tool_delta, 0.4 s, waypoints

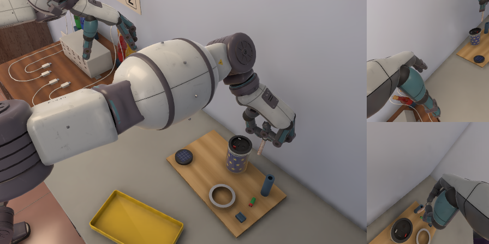R 203 598 491, 0 100 1, 84 0 -54, 1, tips 24 42 133, 27 71 135, 8 55 83. L -222 534 790, 0 100 0, -92 0 -39, 119, tips 21 14 152, 30 -130 154, 6 -130 154. Camera 809, 0 74 68, 100 0 0

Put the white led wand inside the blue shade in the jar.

R521447516501499500499t500502499i500498499m500500500 L500500500
